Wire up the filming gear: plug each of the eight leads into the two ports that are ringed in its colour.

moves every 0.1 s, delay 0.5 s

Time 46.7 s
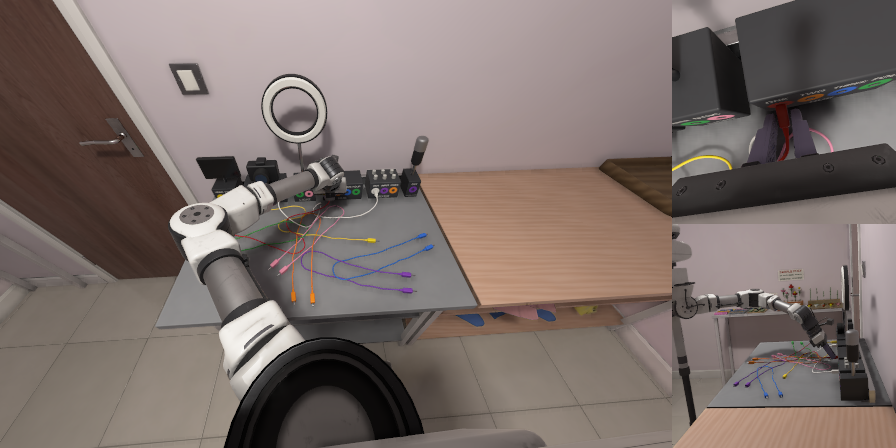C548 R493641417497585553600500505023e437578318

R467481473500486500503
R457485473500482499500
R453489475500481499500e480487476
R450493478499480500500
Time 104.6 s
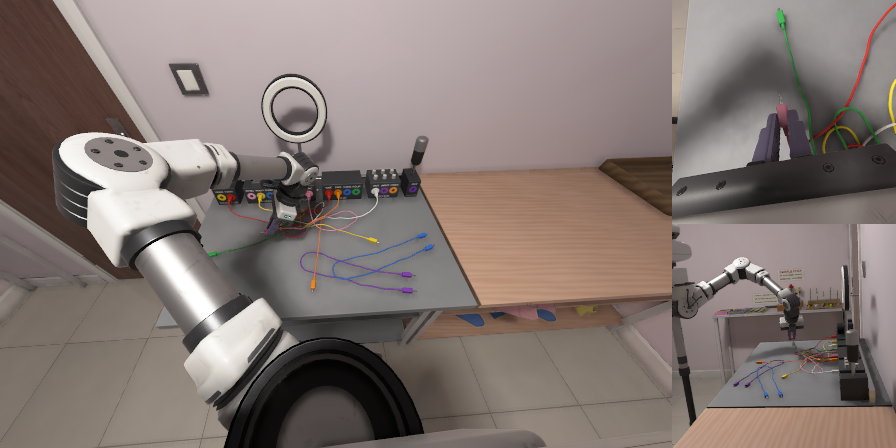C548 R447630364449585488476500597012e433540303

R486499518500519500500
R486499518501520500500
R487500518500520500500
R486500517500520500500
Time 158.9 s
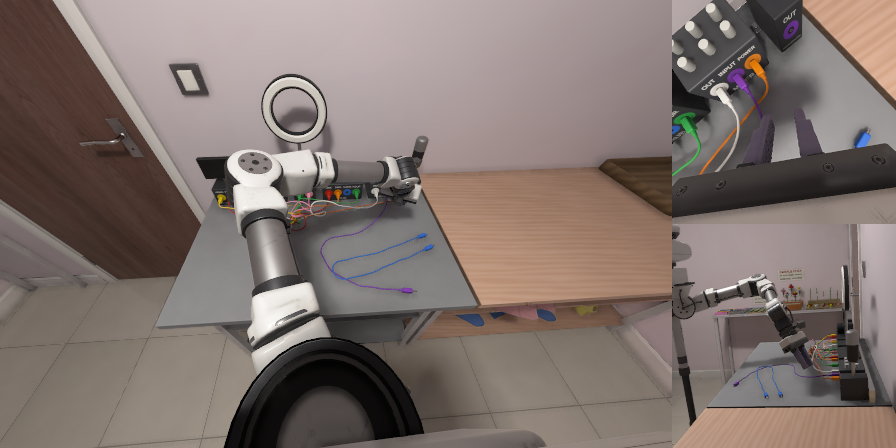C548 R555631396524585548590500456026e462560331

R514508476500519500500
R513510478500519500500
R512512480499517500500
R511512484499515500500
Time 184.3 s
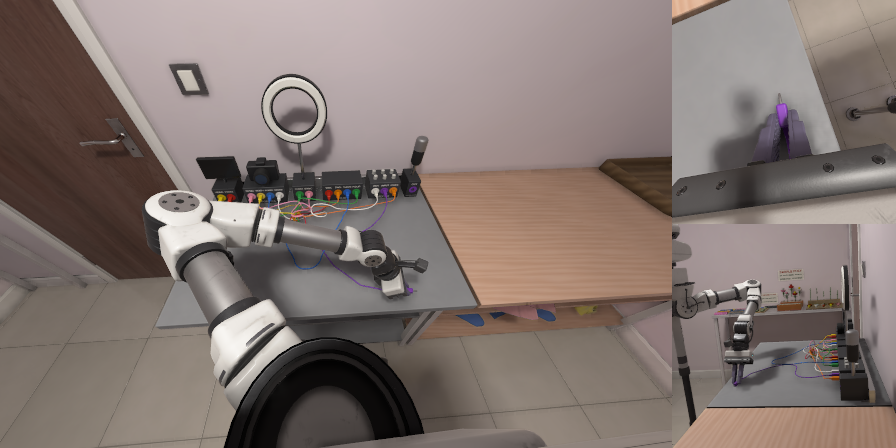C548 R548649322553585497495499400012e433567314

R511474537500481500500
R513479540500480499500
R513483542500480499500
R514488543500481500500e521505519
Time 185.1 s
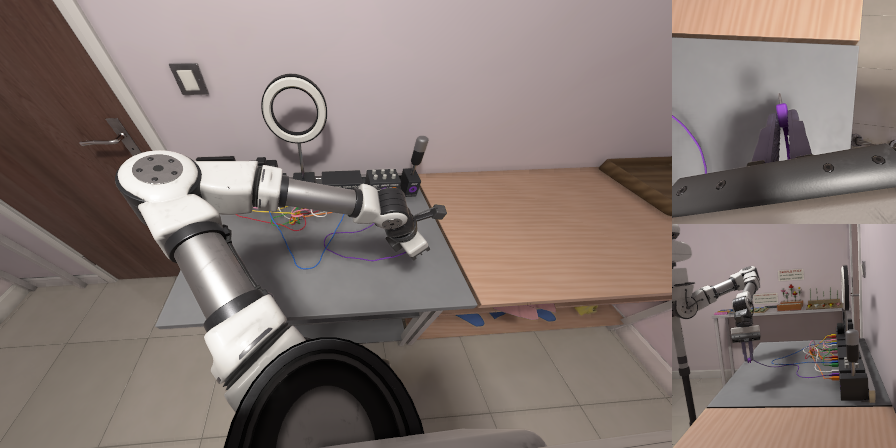C548 R553624342549585520540499408012e439550314

R514502544501481500500
R514505543501480500500
R515507543501480500500
R514510543500481500500
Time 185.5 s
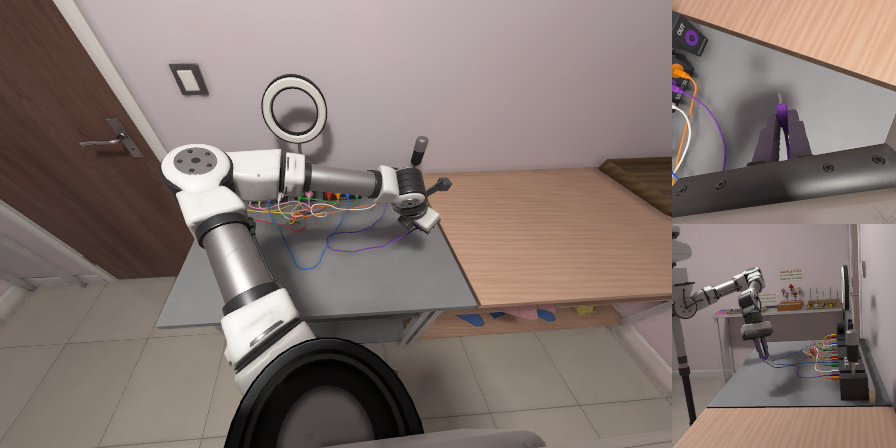C548 R560620360541585533563499423012e448552322

R513512543500481500500
R512514542500481500500
R513517541501481500500
R511521539501481501500
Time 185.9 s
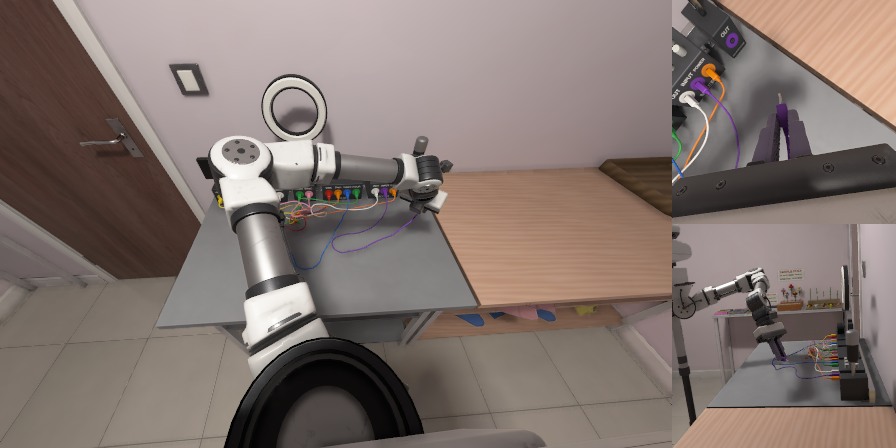C548 R566620378531585543582499443012e462553329

R510523536501481501500
R507523531501483500500
R505523524500486500500
R503520517500490500500
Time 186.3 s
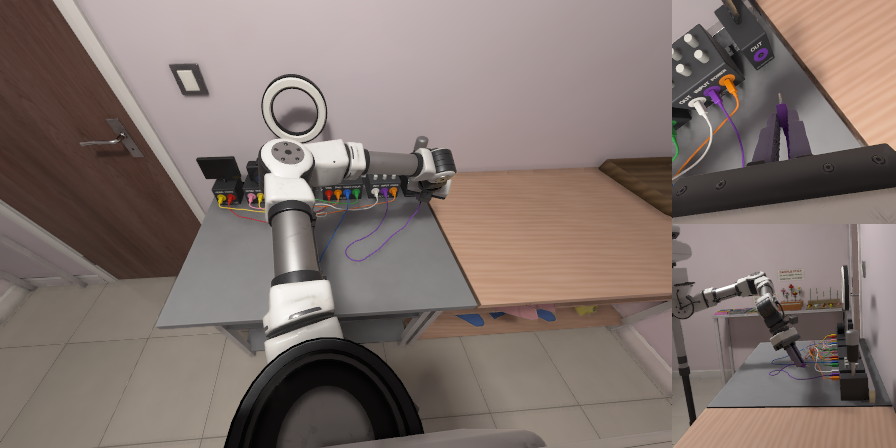C548 R572625395518585549595499467012e478557335

R502517512500493500500
R500513508501496500500
R500509505
R500505502
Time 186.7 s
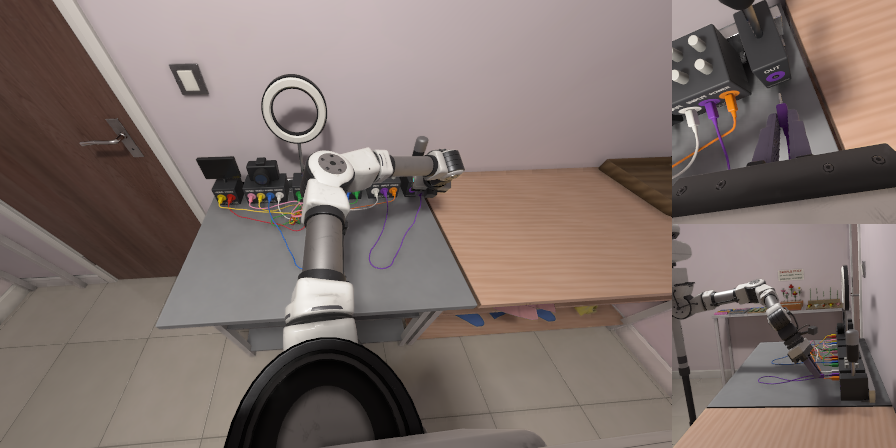C548 R576633410504585553600499493012e495565338

R500502501
R500501500
hold
hold
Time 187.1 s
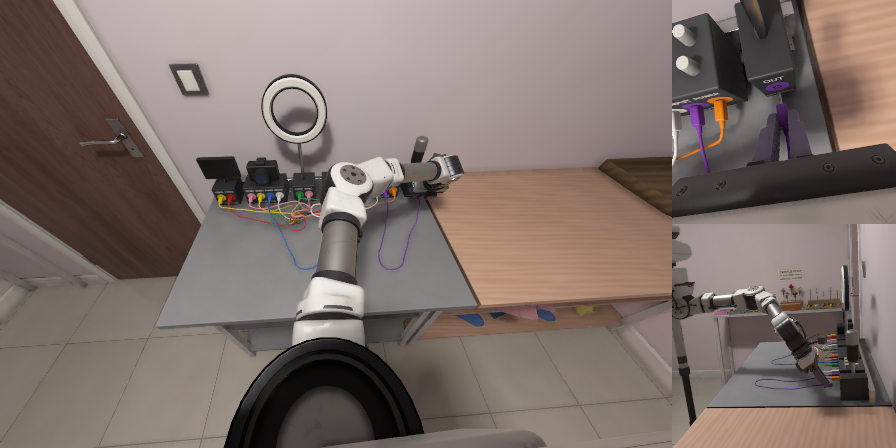C548 R578640416498585553600499505012e503571339

hold
R500500502
R500499504
R500500505499499501500
R499500506
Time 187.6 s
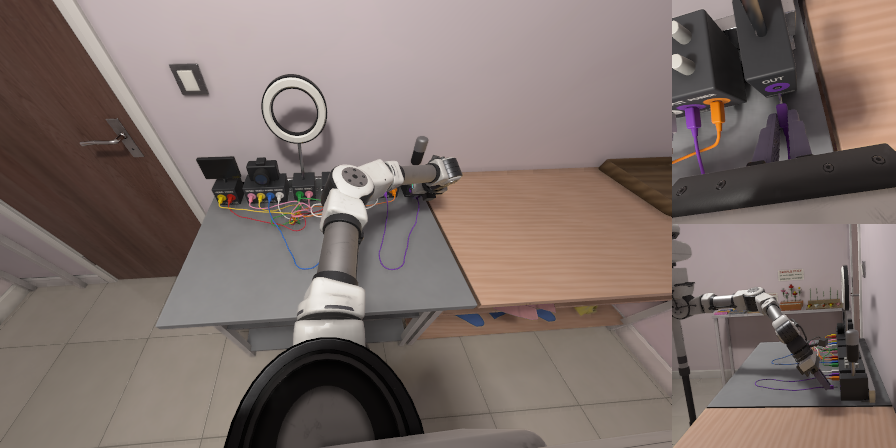C548 R577642416498585553600499505012e503572339

R499501509500500500500
R498500512
R499501513
R499501514
R499501511
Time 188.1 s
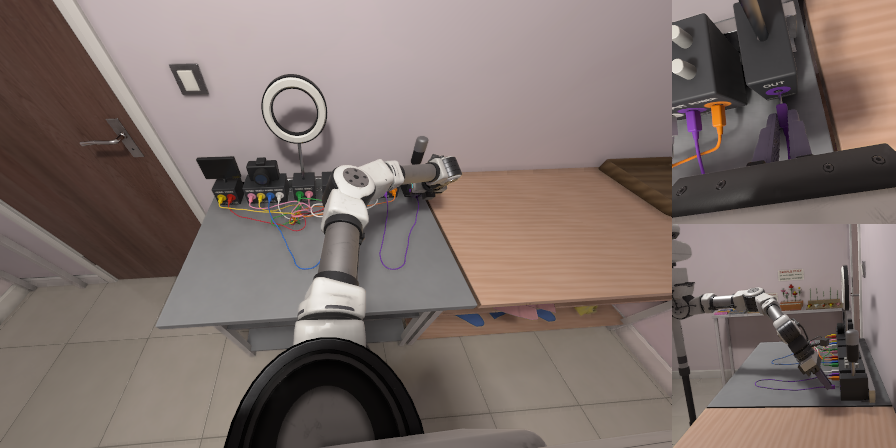C548 R578642418497585553600500506012e505573338

hold
hold
R500500503
R500500499
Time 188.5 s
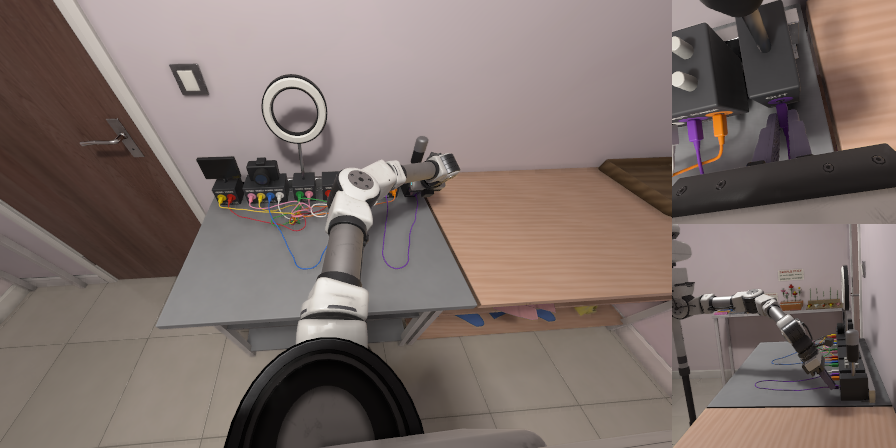C548 R577642421498585552600500505012e507574338

R500499498
hold
hold
R500499499500500500511
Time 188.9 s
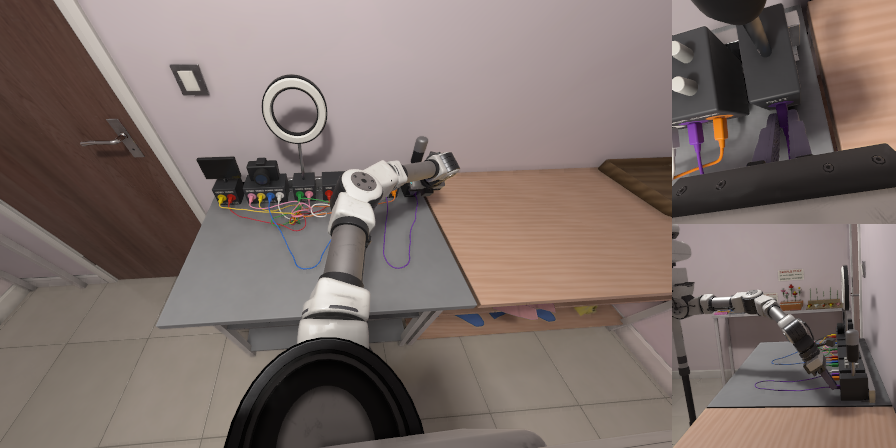C547 R577642422497586552600500505012e508575338

hold
hold
hold
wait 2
R500500499
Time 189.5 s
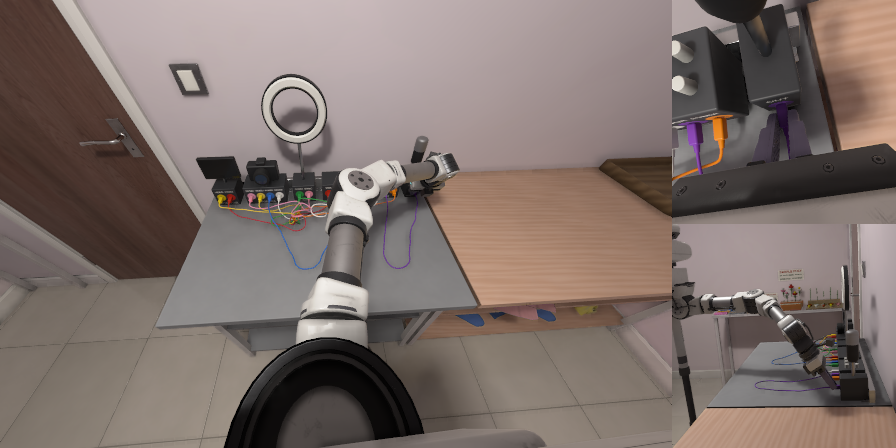C548 R577642421498585553600499505012e506574338

R501493493
R501485485500500500512
R502476473
R502472463
R503472454e482469497
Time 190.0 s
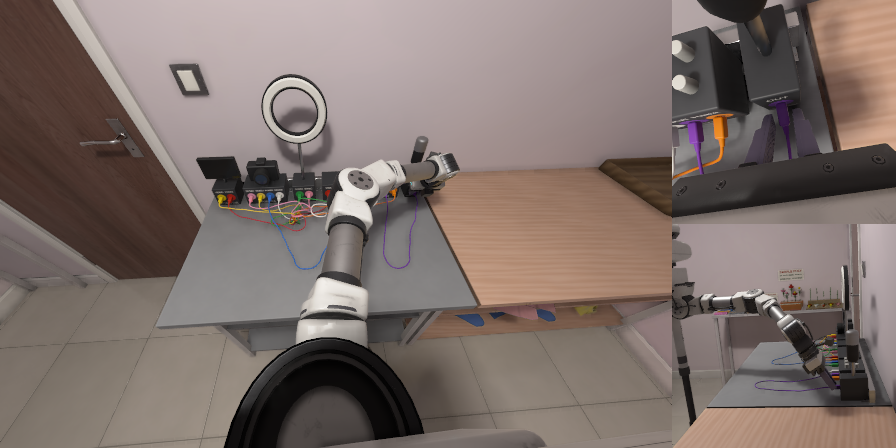C548 R577641421498585553600499505023e506574338

R503475450
R503479448
R504484448
R503491453
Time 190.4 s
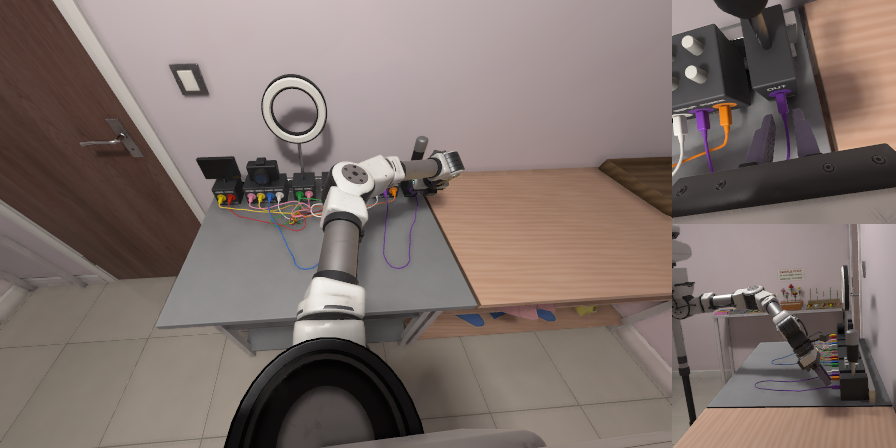C548 R577636415498585553600499505025e502569338

R503498460
R502505470
R502510480
R501511490
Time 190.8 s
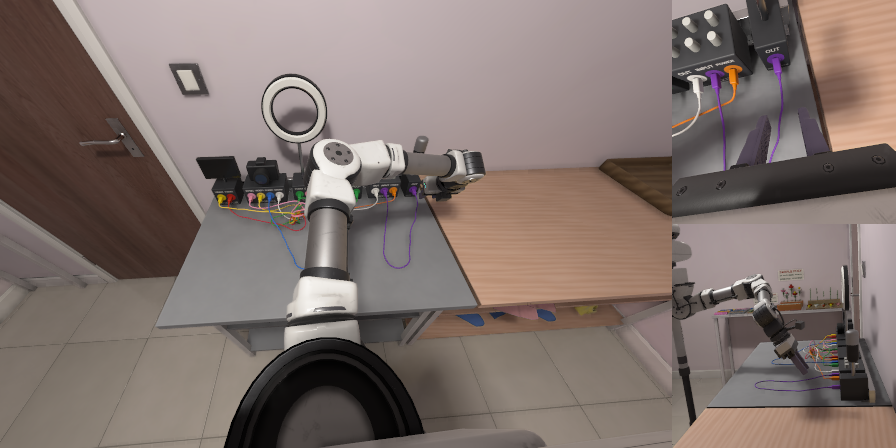C548 R578626396498584553600499505035e495557337

R501509497
R500506500
R500503501
hold
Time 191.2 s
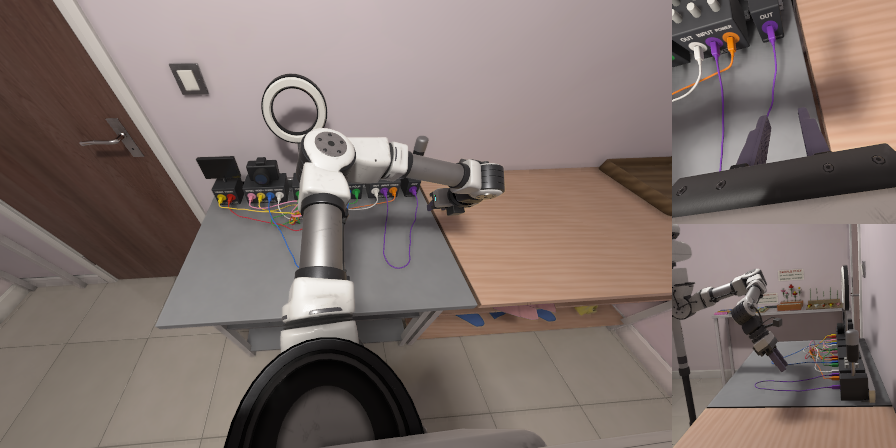C548 R579624379498585553600499505035e493553336

hold
hold
hold
hold
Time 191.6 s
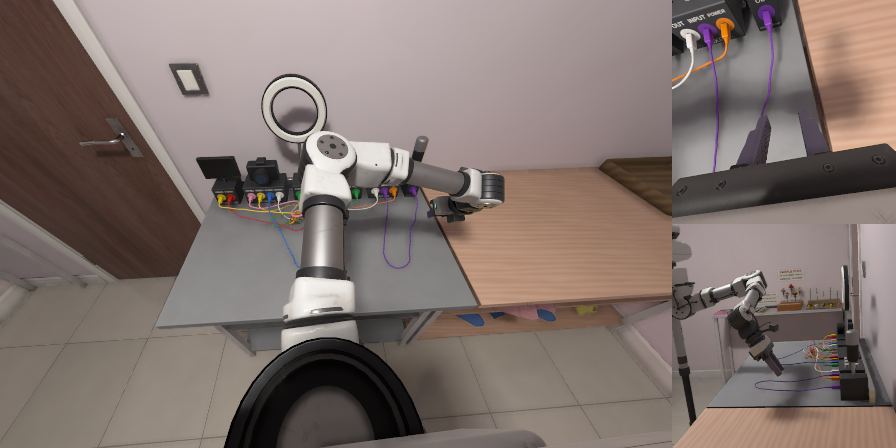C548 R579628376498585553600500505035e493555336

hold
hold
hold
hold
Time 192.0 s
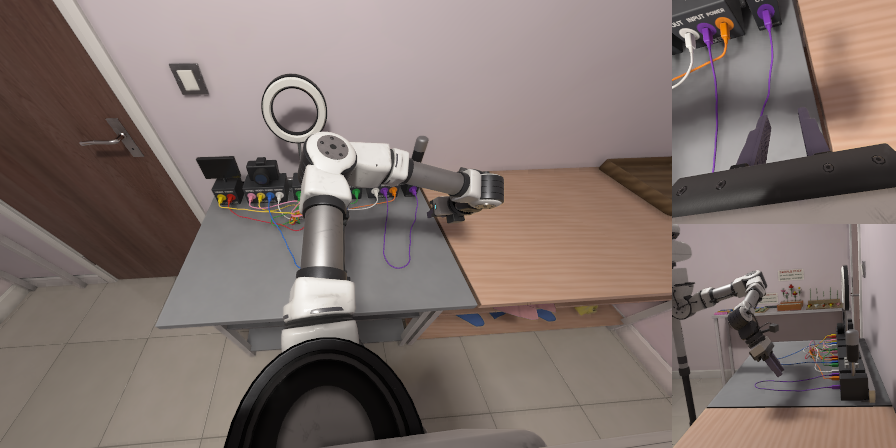C548 R579628377498585553600500505035e493555336

hold
hold
hold
hold
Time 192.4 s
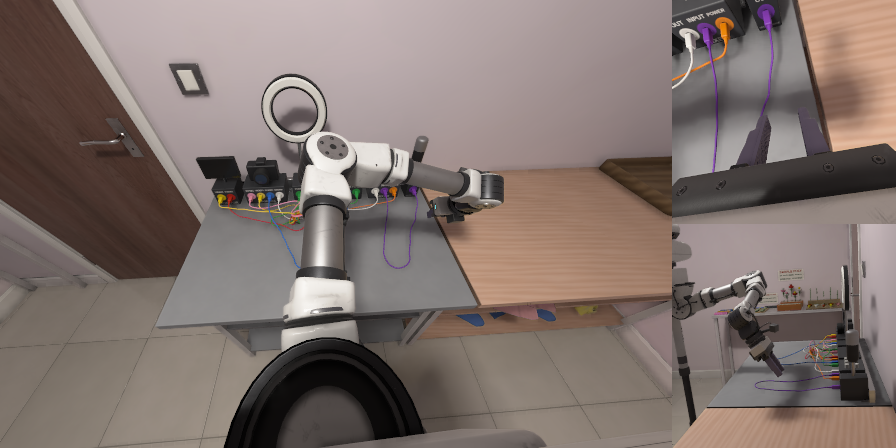C548 R579628377498585553600500505035e493555336

done
